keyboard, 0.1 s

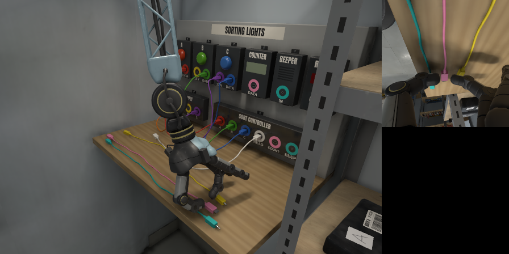R 54 428 505, 35 92 -18, 74 -16 66, 21, tips 0 -23 157, 30 125 157, 0 21 160, -30 123 158. Camera 447, 1 40 92, 100 -3 0

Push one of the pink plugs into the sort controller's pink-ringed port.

> f4
